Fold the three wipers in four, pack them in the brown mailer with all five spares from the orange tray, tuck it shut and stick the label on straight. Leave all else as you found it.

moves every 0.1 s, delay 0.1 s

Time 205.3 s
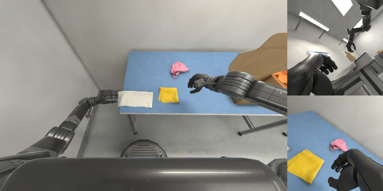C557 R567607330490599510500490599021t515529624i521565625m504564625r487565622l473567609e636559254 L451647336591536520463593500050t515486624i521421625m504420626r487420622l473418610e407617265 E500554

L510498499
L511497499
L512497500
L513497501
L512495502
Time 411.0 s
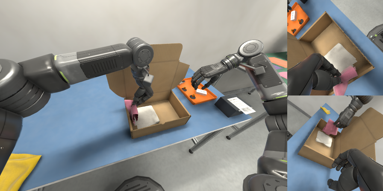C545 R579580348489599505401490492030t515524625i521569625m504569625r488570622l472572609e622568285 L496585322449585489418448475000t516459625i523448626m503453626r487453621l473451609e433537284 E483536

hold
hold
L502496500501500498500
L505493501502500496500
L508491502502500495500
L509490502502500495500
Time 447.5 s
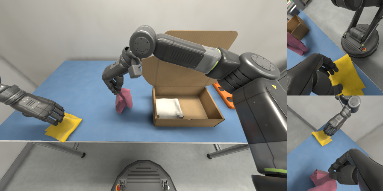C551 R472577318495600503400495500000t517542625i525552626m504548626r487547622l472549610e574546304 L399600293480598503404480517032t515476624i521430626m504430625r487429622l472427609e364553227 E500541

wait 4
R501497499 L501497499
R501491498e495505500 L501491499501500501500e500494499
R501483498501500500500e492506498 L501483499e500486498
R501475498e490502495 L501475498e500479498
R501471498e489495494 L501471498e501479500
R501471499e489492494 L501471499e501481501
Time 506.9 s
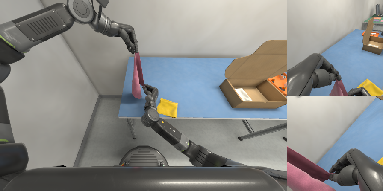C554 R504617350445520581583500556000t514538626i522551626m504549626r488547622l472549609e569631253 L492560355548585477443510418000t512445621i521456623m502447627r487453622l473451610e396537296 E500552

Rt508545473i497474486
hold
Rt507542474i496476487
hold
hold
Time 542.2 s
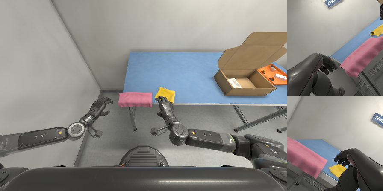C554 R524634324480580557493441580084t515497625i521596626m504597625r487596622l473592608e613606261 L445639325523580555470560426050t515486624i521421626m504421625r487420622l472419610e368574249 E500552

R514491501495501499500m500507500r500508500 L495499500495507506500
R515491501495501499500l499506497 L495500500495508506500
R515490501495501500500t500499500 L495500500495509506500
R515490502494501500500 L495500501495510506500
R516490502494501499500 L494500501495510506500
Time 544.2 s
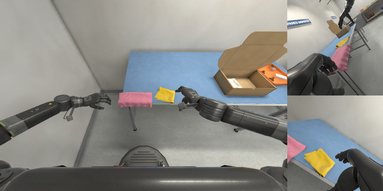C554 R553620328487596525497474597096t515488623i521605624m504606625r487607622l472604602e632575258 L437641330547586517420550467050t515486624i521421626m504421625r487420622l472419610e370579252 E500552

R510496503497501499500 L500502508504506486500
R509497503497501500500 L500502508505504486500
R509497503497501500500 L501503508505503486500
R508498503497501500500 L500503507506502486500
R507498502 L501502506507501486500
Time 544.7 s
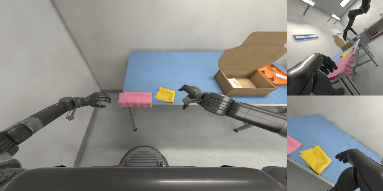C554 R559618330488598519499481598096t515488623i521605624m504606625r487607622l472604602e633571257 L438642334570569518434572480050t515486624i521421626m504421625r487420622l472419610e377590257 E500552

R506498502498500499500 L501503505508500486500
R506498502498500499500 L501503504508498486500
R506498502498500500500 L501502505508498487500
R505499502498501500500 L501503505507498488500
R505498501 L502503507505499490500
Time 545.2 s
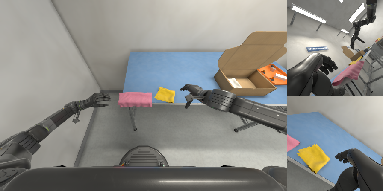C554 R561618331489598516499484599096t515488623i521605624m504606625r487607622l472604602e634570256 L438643337583548527453588490050t515486624i521421626m504421625r487420622l472419610e385601260 E500552

R504499501498500500500 L504503508503501493500
R505498502498500500500 L508505512502504495500
R505499502 L513508515501506496500
R505498502499500500500 L517510517501508497500
R504499501498500500500 L518509515501508499500
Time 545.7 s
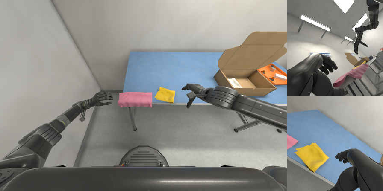C554 R564618331489599513500487599096t515488623i521605624m504606625r487607622l472604602e634568256 L442645342590537525463593496050t515486624i521421626m504421625r487420622l472419610e397607270 E500552

R504498501 L519506511501505499500
R503498501 L517504507500503500500
R503498500499501499500 L516503503
R502498500 L516501502
L515501500
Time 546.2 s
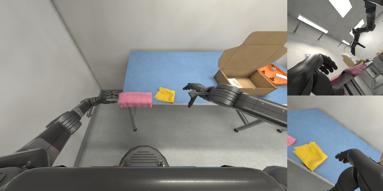C554 R565617332490599510500490599096t515488623i521605624m504606625r487607622l472604602e634567255 L451648346592536519464593500050t515486624i521421626m504421625r487420622l472419610e413607284 E500552

R501499500 L513499500
R501499500 L508499500
R501499500499500500500
hold
hold
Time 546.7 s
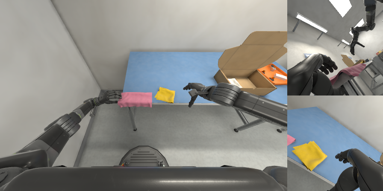C554 R566617332490599509500491600096t515488623i521605624m504606625r487607622l472604602e634567255 L455648347591536519464593500050t515486624i521421626m504421625r487420622l472419610e412609282 E500552

hold
hold
R499499499
L499499499
R499499499
R499499499
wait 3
L504499499
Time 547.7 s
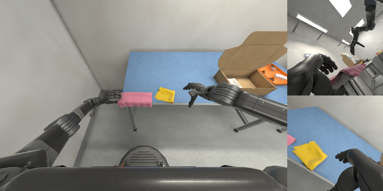C554 R566617332490599509500491600096t515488623i521605624m504606625r487607622l472604602e634567255 L455648346591536519464593500050t515486624i521421626m504421625r487420622l472419610e412609282 E500552

L508499498
L509498498501499500500
L507496499
L504493499
L501490500
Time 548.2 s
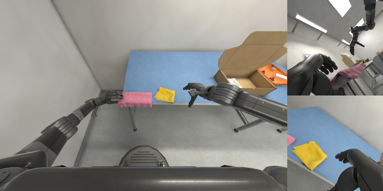C554 R566617332490599509500491600096t515488623i521605624m504606625r487607622l472604602e634567255 L459647346591536520464593500050t515486624i521421626m504421625r487420622l472419610e410610279 E500552

L499488499
L499488499
L498489499
L498491500
hold
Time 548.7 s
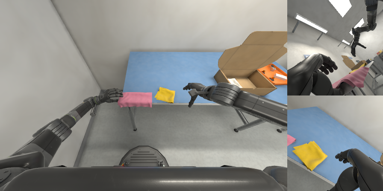C554 R566617332490599509500491600096t515488623i521605624m504606625r487607622l472604602e634567255 L458642346591536520463593500050t515486624i521421626m504421625r487420622l472419610e405609276 E500552

hold
hold
Lt500494500i500505500m500505500r500505500l500503500
hold
L499501499i500505500m500505500r500506500l500503500
Lt500496500i500506500m500505500r500506500l500504500
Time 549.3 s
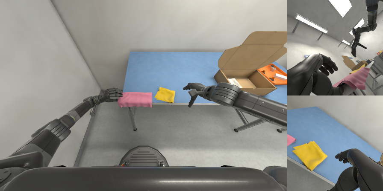C554 R566617332490599509500491600096t515488623i521605624m504606625r487607622l472604602e634567255 L458642346591536520464593500041t515481624i521425626m504425625r487424622l472421610e404608276 E500552

L499501500t500496500i500506500m500505500r500506500
Lt500496500i500506500m500505500r500506500l500504500
L500501500t500496500i500506500m500505500r500506500l500504500
Lt500496500i500506500m500505500r500506500l500504500
L500501499t500496500i500506500m500505500r500506500l501505500
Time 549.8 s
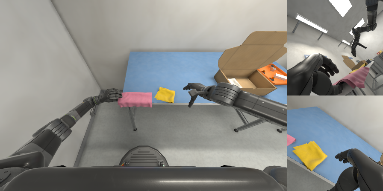C554 R566617332490599509500491600096t515488623i521605624m504606625r487607622l472604602e634567255 L458643346591536520464593500027t515476624i521435626m504433625r487434622l472427610e405609276 E500552

Lt500496500i500506500m500505500r500506500l501505500
L499501499t500495500i500506500m500505500r500506500l500505500
Lt500495500i500506500m500505500r500506500l500506500
L499501500t500495500i500507500m500505500r500506499l500506500
Lt500495500i500507500m500505500r500506499l500506500
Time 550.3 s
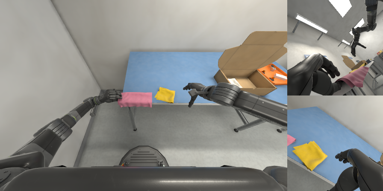C554 R566617332490599509500491600096t515488623i521605624m504606625r487607622l472604602e634567255 L458643346591536520464593500012t515469624i521444626m504441625r487443622l472436610e405609276 E500552

L499501500t500495500i500507499m500505500r500506500l500506500
Lt500495500i500506498m500505500r500505500l500506500
Lt500494500m500505500r500505500l500506499
L500500499t500494500i500503499m500505500l500506499
L500501499t500492499m500506500l500506500
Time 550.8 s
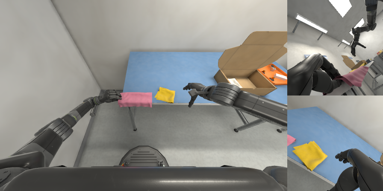C554 R566617332490599509500491600096t515488623i521605624m504606625r487607622l472604602e634567255 L458644346591536520464593500000t515464625i521450625m504448626r487452622l472445609e406609277 E500552

L500501500t500491499l500505500
Lt501487496i499506498m500503498
Lt502474490i498513495m501507496
Lt502473489i498515494
Li499514494
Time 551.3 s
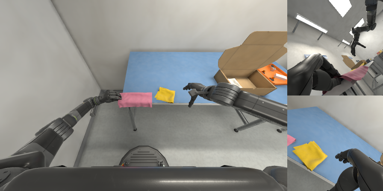C554 R566617332490599509500491600096t515488623i521605624m504606625r487607622l472604602e634567255 L458644346591536520464593500000t515462626i520449626m504451626r487453622l472451609e406609277 E500552

Lt504470487i500516493m501508496
Lt503472489i500515494m501507496
Lt503475490i499515494
Lt503472488i499516493m500508496
Lt503469485i497517492m500509495
Lt504465483i498520491m500510495
Lt506462480i499523490m501511494
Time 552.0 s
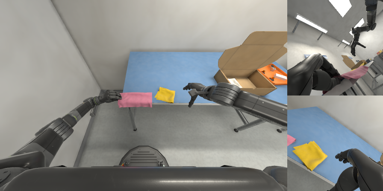C554 R566617332490599509500491600096t515488623i521605624m504606625r487607622l472604602e634567255 L458644346591536520464593500000t514460625i520448626m504451626r487453622l472451609e406609277 E500552

Lt506459477i496524488m502512493
Lt507456475i497525487m503512493
Lt507455473
L501496500500501501500i496526486
L501490501499502503500m503513492
L502485501499502505500
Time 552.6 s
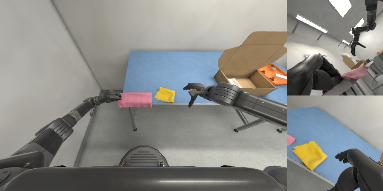C554 R566617332490599509500491600096t515488623i521605624m504606625r487607622l472604602e634567255 L458644346591536520463593500000t514459625i521449626m502451626r487453622l472451609e406609277 E500552

L504482500499502506500
L505482499499502508500t506460477i496524488m501512493
L508480500499502510500t504467484i497519491m500510494
L511480500499502511500t503475490i497515494m500508496
L514480500499502512500t503476490
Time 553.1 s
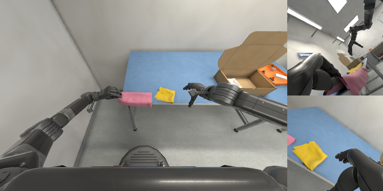C554 R566617332490599509500491600096t515488623i521605624m504606625r487607622l472604602e634567255 L459638346588545516454589500000t515459625i522449626m504451626r487453622l472451609e397603275 E500552

L514483499499502513500
L514483500500501514500
L513485500500501514500t506473488i503517493
L514485500499501514500t505476490i503516494m502508496
L515486499499501515500
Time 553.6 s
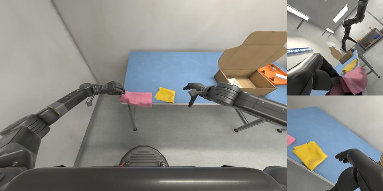C554 R566617332490599509500491600096t515488623i521605624m504606625r487607622l472604602e634567255 L466629347574566513434575500000t512459625i517448626m502450627r487453622l472451609e390595275 E500552

L515487499499501515500
L516490499499501516500t503473488i495515493m502509495
L518492500498501516500t503476490i494512495
L520493500498501516500i494511495
L521494500499501516500t504474489i495514494
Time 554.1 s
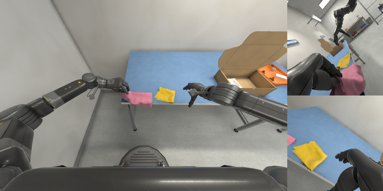C554 R566617332490599509500491600096t515488623i521605624m504606625r487607622l472604602e634567255 L474625346554583509416555500000t513458625i525451625m504450627r487453622l472451609e388584281 E500552

L521494499499501516500t505476490i498514494
L521495499499501516500t506475490i498515494
L521496499499501516500t507470486i500518492m501512494
L521498499499501516500t508473488i501516493m501512494
L521500500499500516500t508470486i499517492
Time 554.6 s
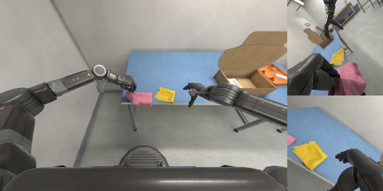C554 R566617332490599509500491600096t515488623i521605624m504606625r487607622l472604602e634567255 L483623346530595506405530500000t510458625i520450625m503448628r487453622l472451609e393573292 E500552

L520503500499500517500t508473489i498514494
L519505499499500516500t508471487i497515493
L518506499500500515500t509467484i498518491m504513493
L518507499500500515500t510465482i500520490m504514492
L518508499500500514500t509469485i499518492m503513493
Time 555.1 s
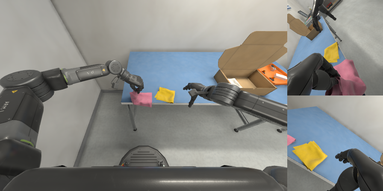C554 R566617332490599509500491600096t515488623i521605624m504606625r487607622l472604602e634567255 L491625346505600504400505500000t509457624i519451625m501448627r487453622l472451609e405563303 E500552

L518509499500500513500t508473488i498515493m500513493
L517509499500500512500t507478491i498513494m499512494
L516510499499500511500t508479492
L516511499499500510500i498511495
L515512499500500509500i495507496
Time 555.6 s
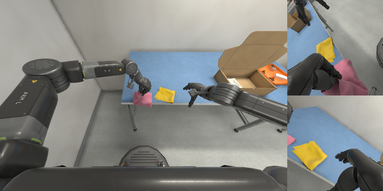C554 R566617332490599509500491600096t515488623i521605624m504606625r487607622l472604602e634567255 L500631346481598503402481500000t509457624i524455624m502447628r487453622l472451609e421559310 E500552

L515511499500500508500
L513511498500500507500i496509496
L512510498500500506500
L508507499500500504500
hold
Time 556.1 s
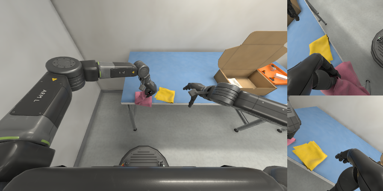C554 R565617332490599509500491600096t515488623i521605624m504606625r487607622l472604602e634568255 L507637346468595502405468501000t508456624i521452625m502446628r487453622l472451609e434559313 E500552

hold
L499498499
hold
hold
hold
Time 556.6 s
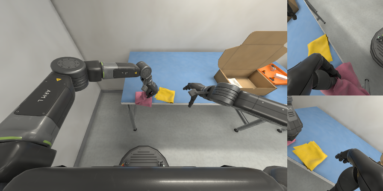C554 R565617332490599509500491600096t515488623i521605624m504606625r487607622l472604602e634568255 L508637346466594502406466501000t508456624i521452625m502446628r487453622l472451609e436560313 E500552

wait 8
L501500499501500504500
L503501498502501507500
L505501498504501511500
L505501497504502512500
L506501497505502513500
